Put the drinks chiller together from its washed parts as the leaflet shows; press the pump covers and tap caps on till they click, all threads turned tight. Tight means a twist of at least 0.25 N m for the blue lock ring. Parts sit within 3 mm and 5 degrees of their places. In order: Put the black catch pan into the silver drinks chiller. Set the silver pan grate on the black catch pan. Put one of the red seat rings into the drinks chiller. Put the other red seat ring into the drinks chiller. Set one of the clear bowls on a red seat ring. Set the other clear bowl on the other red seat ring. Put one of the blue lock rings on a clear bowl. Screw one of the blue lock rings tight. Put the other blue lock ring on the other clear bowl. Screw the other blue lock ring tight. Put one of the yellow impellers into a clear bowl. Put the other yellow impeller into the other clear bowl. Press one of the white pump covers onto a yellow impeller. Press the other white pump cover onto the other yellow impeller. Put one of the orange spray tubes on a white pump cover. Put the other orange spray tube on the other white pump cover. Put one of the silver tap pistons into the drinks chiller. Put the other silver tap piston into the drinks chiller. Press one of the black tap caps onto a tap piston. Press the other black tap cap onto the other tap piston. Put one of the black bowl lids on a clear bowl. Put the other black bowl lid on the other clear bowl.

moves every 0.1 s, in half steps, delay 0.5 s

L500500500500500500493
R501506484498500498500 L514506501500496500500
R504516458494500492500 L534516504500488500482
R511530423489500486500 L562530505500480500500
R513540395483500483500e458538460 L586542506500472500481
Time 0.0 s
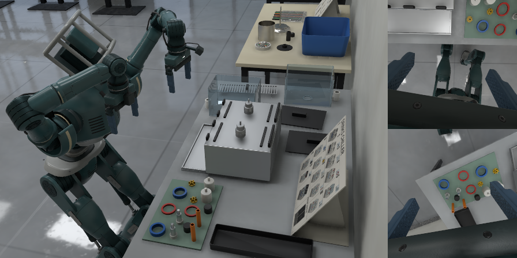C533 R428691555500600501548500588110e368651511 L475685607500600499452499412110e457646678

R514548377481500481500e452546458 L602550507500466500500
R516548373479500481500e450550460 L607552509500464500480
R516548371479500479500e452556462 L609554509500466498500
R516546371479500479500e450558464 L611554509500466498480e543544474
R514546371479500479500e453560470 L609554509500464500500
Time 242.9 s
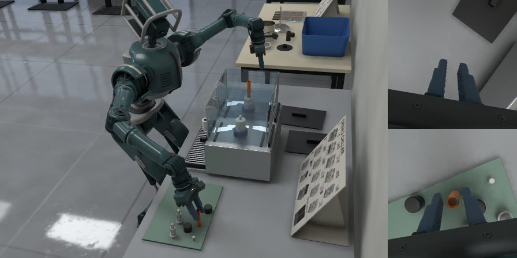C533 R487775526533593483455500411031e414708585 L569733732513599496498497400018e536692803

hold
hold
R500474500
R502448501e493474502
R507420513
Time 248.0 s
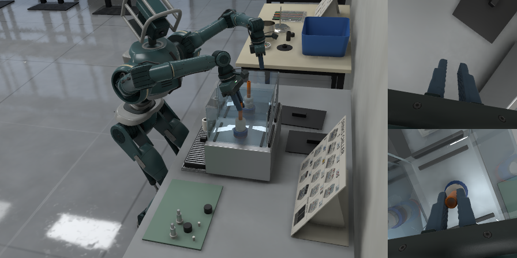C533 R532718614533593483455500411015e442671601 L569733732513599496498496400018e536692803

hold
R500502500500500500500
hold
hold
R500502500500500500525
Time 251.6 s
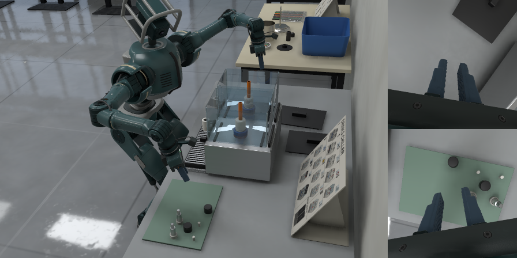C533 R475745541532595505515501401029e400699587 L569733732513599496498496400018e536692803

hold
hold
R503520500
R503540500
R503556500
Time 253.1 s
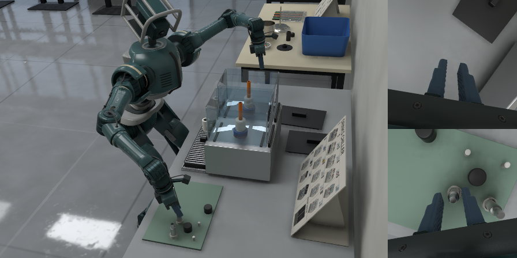C533 R468775532530595507523500403029e405709585 L569733732513599496498497400018e536692803

hold
hold
hold
hold
R500474500
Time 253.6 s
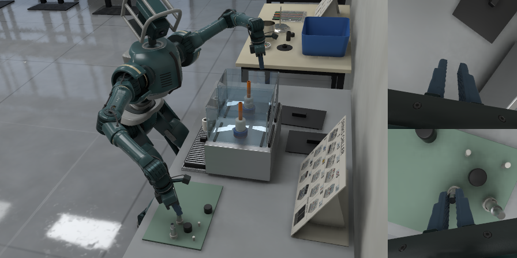C533 R469775532530595507523500403011e406708585 L569733732513599496498497400018e536692803

R500444503
R506416518500502500500
R511406537500504500500
R518404561500508500500
R525406578500510500500
R529408589501510498500
R529410589501508498500
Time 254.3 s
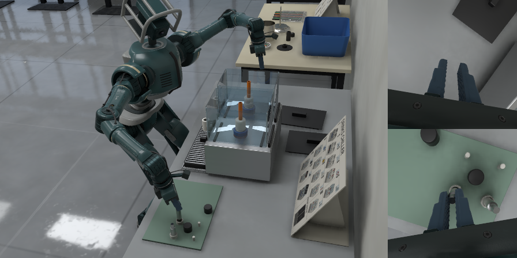C533 R469767532530595507523500403011e404706586 L569733732513599496498497400018e536692803

R529410589503508500500
R527408591502510501500e502470504
R529408592502510501500
R527408591500510500500
R529410589501510498500
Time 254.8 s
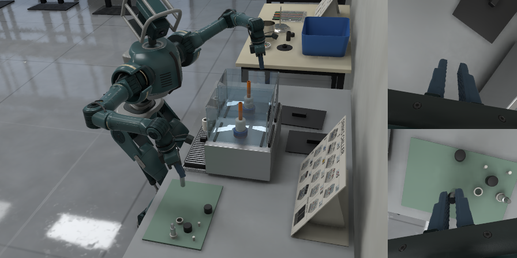C533 R474743551531595504515499401011e394702588 L569733732513599496498497400018e536692803

R529408589501508498500
R529408589502508501500
R529410589502510501500
R526416587500510500500
R525428581501508498500e535444517
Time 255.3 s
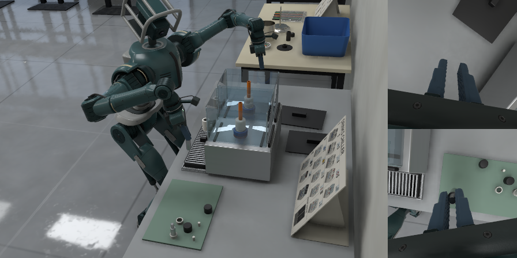C533 R481719575531595501506499400011e395695589 L569733732513599496498497400018e536692803

R522462571501506498500e524458514
R519500563500506500500e514478508
R518546561500506500500e508500499
R519578563500506500500e507510495
R520598565501508498500e511514493
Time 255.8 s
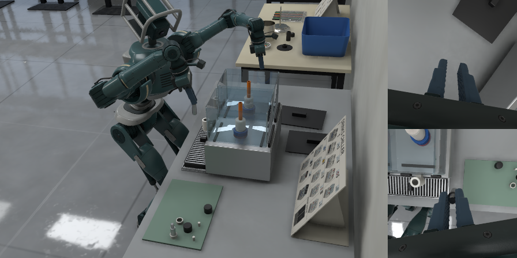C533 R488695598531595499498500400011e405682591 L569733732513599496498497400018e536692803

R519600563501506498500e516514492
R515586552501504498500e519510495
R510564536
R503532518500502500500
R501512506
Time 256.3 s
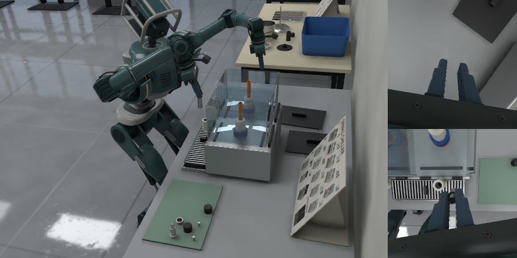C533 R493704615531595497492499400011e409677593 L569733732513599496498497400018e536692803

hold
hold
hold
R503500500
R507504498
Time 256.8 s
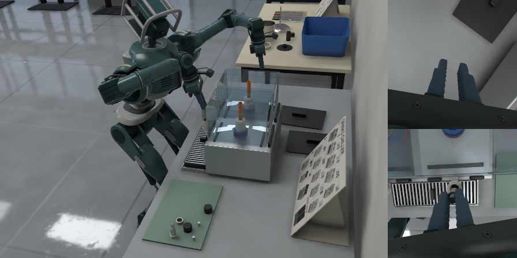C533 R495721625531595496488500401011e413679591 L569733732513599496498497400018e536692803

R507508498
R504510498
R500510500
R500510500
R500512500
R500512500
R500510500
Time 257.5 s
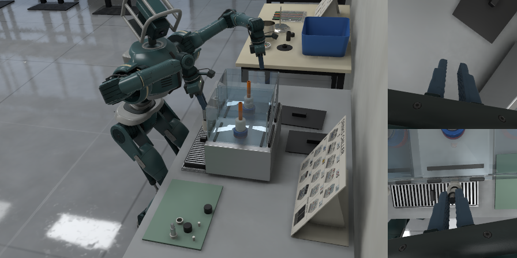C533 R497722625531595496488500401011e414679591 L569733732513599496498497400018e536692803

R500510500
R500512500
R500512500
R500512500
R500510500
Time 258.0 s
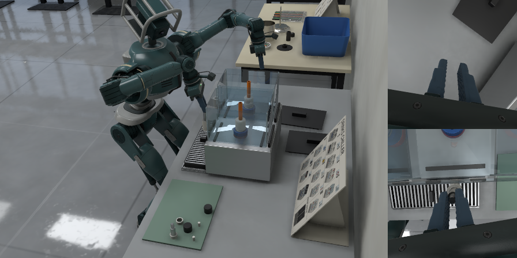C533 R497725625531595496488500401011e414680591 L569733732513599496498497400018e536692803

R500510500
R500510500
R500512500
R500512500
R500510500
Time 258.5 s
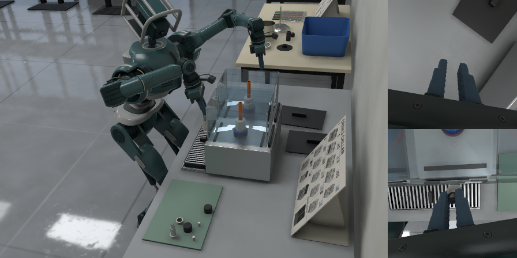C533 R497728625531595496488500401011e414681590 L569733732513599496498497400018e536692803

R500510500
R499512502
R499512502
R500510500
R500510500
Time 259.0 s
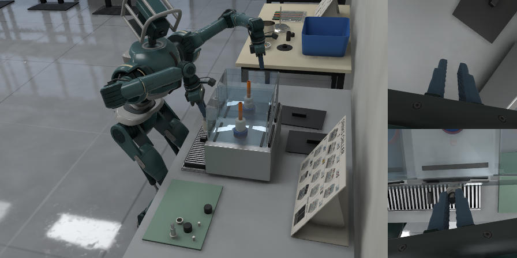C533 R497731625531595496488500401011e414683590 L569733732513599496498497400018e536692803

R500512500
R499512502
R499516502502500501500
R500500500500500500500
R500500500502500501500
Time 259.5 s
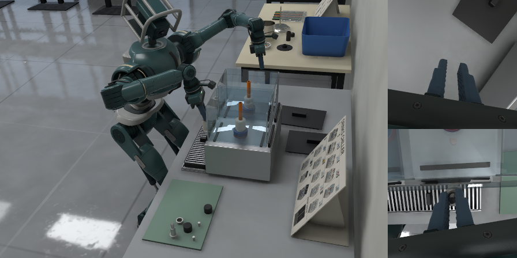C533 R497734625531595496488500401011e415684590 L569733732513599496498497400018e536692803

hold
hold
hold
hold
R500500500500500500515
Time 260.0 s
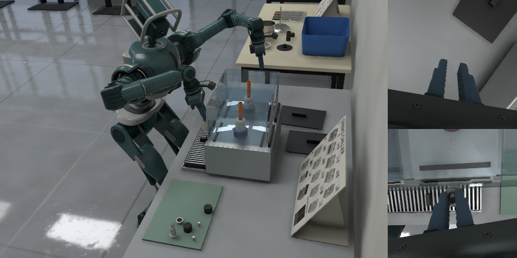C533 R497734625531595496488499401011e414684589 L569733733513599496498496400018e536692803

hold
hold
hold
hold
hold
R498476499
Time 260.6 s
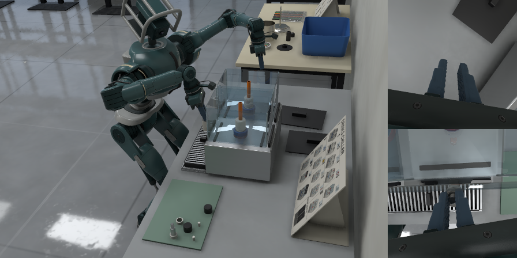C533 R497734625531595496488500401015e415684589 L569733732513599496498497400018e536692803

R498448496
R495418483500502500500
R491400467500504500500
R484396449500508500500e478476511
R480406435499510502500
R476430424499510502500
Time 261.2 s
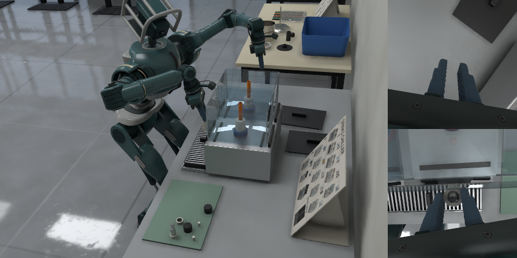C533 R497733625531595496488500401026e414684590 L569733732513599496498497400018e536692803

R473460415500512500500
R470494402500514500500
R467522394500516500500
R466546391499516502500e459540493
R467560394499514502500e461540494
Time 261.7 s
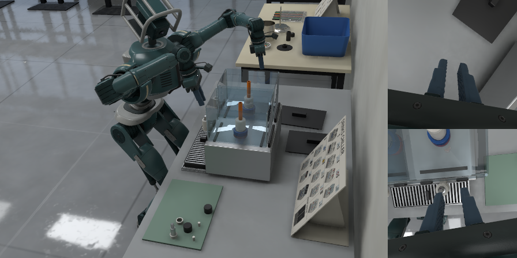C533 R494708615531595495483500401026e410679592 L569733732513599496498496400018e536692803

R469564398500514500500
R467566397500514500500
R467564397499514502500
R467564397497514500500
R467564397498514499500
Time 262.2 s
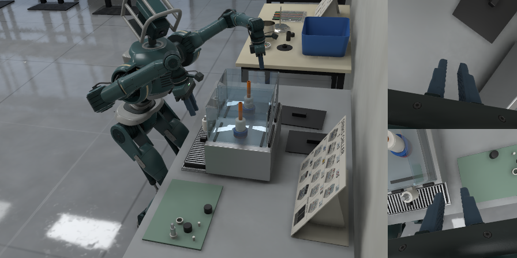C533 R486708589530595492471501404026e401686590 L569733732513599496498497400018e536692803

R467564397500514500500
R468564395500516500500
R468564395497516500503e510502497
R467564397497514500500e521500493
R469562398498514499500
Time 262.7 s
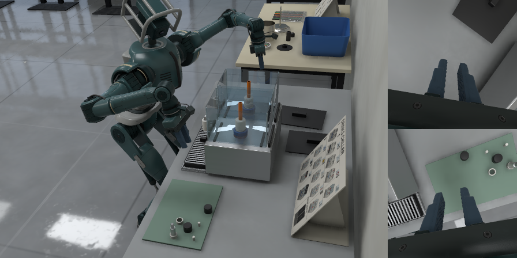C533 R477725562528595488459500409026e393696589 L569733732513599496498496400018e536692803

R471566405500514500500
R474564418500512500500
R484560444498508499500
R494552469
R500532487
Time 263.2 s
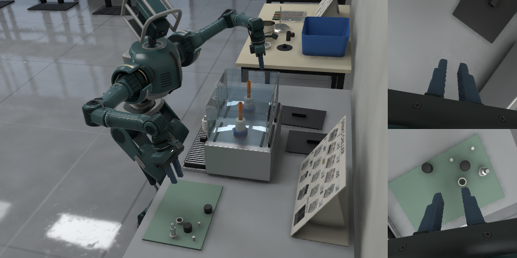C533 R469741537526595484448500414029e395699588 L569733732513599496498497400018e536692803

hold
hold
hold
hold
hold
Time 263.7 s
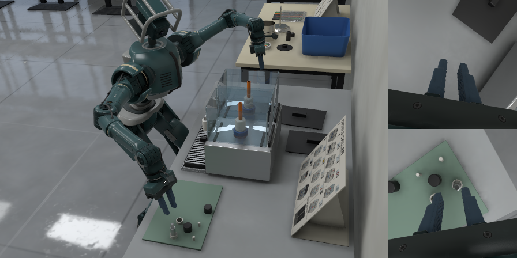C533 R463758516525595482440501420029e404703586 L569733732513599496498497400018e536692803

R501520498
R504540495
R504556495
R502558497
R500550500
R500534500
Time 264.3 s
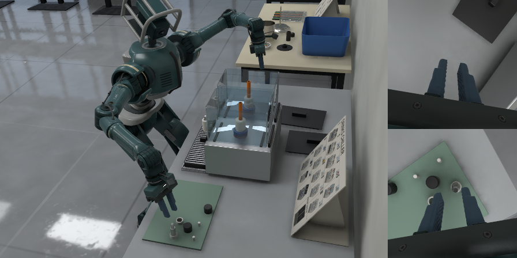C533 R463760515525595482440500420029e404703586 L569733732513599496498497400018e536692803

R500516500
hold
R500500500
R500500500499500502471
hold
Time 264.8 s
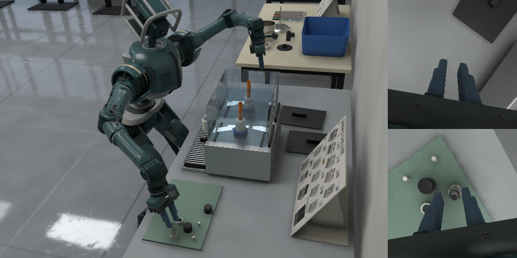C533 R463773515525595482440501420029e407708585 L569733732513599496498497400018e536692803

R500500500500500500500
hold
hold
hold
hold
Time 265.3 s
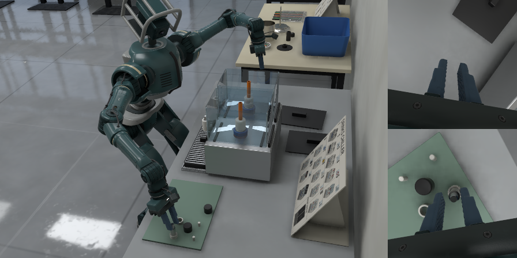C533 R463775515525595481440500420021e407708585 L569733732513599496498497400018e536692803

hold
R502472501
R503444502
R518426512
R537426524
R561432546500498500500e506464502
R576440565
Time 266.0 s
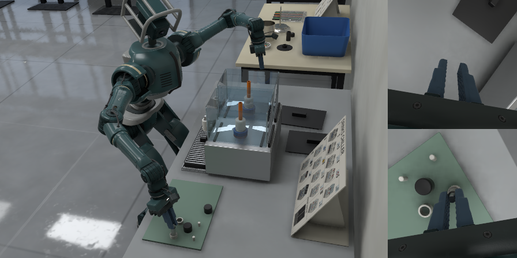C533 R463775515525595481440500420011e407708585 L569733732513599496498497400018e536692803

R578444585500496500500
R571444597
R558442607501496498500
R544442615501496498500
R529444620
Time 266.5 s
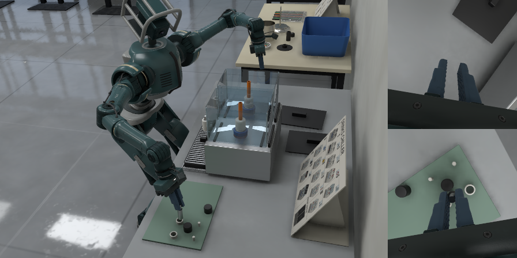C533 R471758520525595481441500420011e406702586 L569733732513599496498497400018e536692803

R517444621502496501500e481478508
R505442622
R498442624503496500500
R490446625503496500500
R484450626503496500500
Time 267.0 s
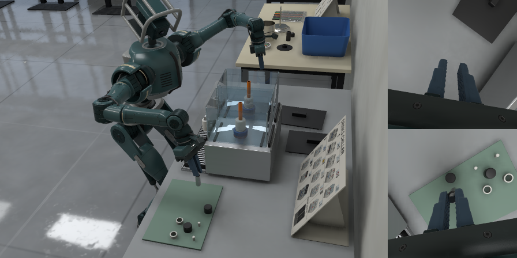C533 R488741549526595482443500418011e404696587 L569733732513599496498497400018e536692803

R482464629502496501500
R482478632502494501500e502474507
R485486634e512466507
R488488637503496500500e524460509
R493492637503496500500e541452512
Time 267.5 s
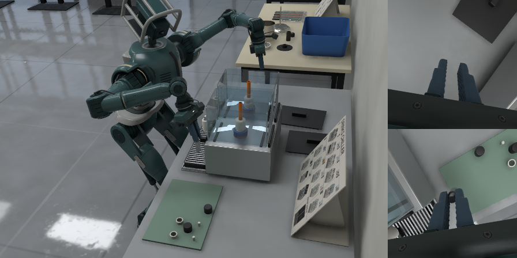C533 R488727582526595483446500416011e400691589 L569733732513599496498497400018e536692803

R500490638503494500500e556438519
R514490636e577426528
R528490632502496501500e594422542
R546492629502494501500e609424556
R564492622503494500500e614434568
